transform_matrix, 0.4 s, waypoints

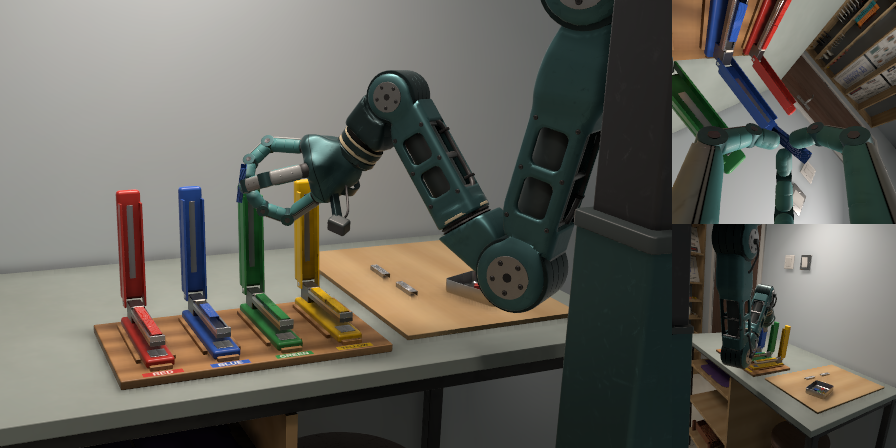R 392 303 207, 43 85 -29, -15 38 91, 14, tips 0 -15 136, 14 8 137, -14 8 137. Base. Camera -759 659 473, 89 -38 -25, -39 -92 3
matrix: -0.890 -0.146 0.432 0.392 0.351 0.383 0.854 0.303 -0.290 0.912 -0.290 0.207; gripper: 0.014; thumb: 0.000 -0.015 0.136; index: 0.014 0.008 0.137; middle: -0.014 0.008 0.137
base: 0.000 0.000 0.000

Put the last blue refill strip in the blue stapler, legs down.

matrix: -0.740 -0.600 0.305 0.367 -0.215 0.640 0.738 0.327 -0.637 0.480 -0.602 0.162; gripper: 0.011; thumb: 0.000 -0.015 0.135; index: 0.012 0.007 0.136; middle: -0.011 0.007 0.136
base: 0.000 0.000 0.001
